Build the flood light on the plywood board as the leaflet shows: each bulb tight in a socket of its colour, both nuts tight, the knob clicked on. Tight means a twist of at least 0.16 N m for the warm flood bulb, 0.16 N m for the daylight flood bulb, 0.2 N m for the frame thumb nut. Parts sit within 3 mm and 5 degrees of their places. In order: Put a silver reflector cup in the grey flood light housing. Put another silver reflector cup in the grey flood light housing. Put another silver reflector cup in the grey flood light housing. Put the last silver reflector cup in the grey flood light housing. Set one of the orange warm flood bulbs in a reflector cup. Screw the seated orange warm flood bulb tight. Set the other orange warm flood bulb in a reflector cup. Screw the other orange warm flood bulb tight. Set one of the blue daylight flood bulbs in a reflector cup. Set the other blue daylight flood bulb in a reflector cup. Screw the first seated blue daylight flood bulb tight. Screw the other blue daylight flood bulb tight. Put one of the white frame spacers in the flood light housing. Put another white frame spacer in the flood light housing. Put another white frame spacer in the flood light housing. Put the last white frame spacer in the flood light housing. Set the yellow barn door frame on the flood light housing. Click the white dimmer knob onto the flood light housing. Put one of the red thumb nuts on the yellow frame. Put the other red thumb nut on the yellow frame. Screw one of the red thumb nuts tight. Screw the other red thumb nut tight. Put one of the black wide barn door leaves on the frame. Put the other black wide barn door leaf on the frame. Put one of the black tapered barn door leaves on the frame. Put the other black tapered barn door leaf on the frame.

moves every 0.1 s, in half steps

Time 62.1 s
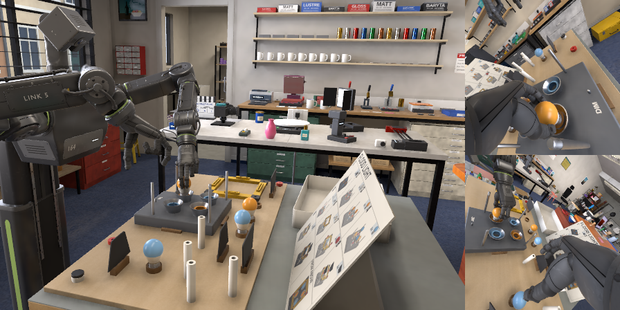C515 R452556444500600500588499547068t513499605i520580605m505579605r492534555l482533550e363526409 L465592511501600502491498600038t512486604i520436605m505436605r492466548l482467543e455518601

L500500503497610503500i500507499m500507498r499499499l500499500
L497500503499622501500e521596465
L497498503499628501500
L496498502497616503500
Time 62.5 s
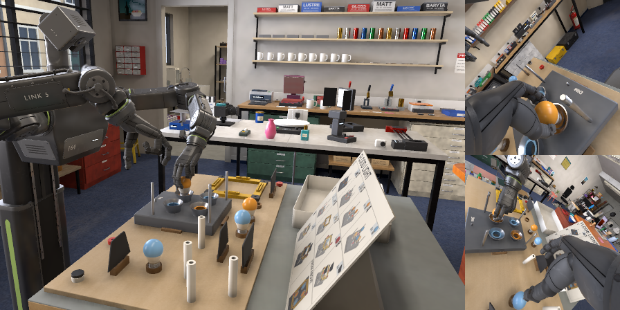C515 R452556444500600500588500547068t513499605i520580605m505579605r492534555l482533550e363526409 L465592511501600501553499585038t512486604i520435605m505435605r491465548l482466543e458534599

L496498502497578503500
hold
hold
hold
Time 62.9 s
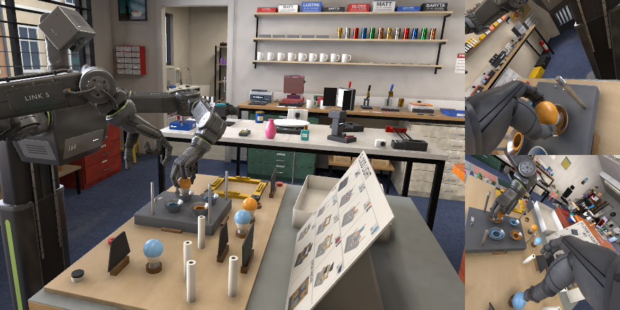C515 R452556444500600500588500547068t513499605i520580605m505579605r492534555l482533550e363526409 L465592511499600500578501562038t512486604i520436605m505436605r491465548l482466543e459539592

hold
L497498503500498497500t502488498i499505499m500506499r500499499l500499499
L497498503500490497500t501495500i500502500m500502500
L497498503500456497500t500501500i500499500m500499500r500501500l500501500e497480530
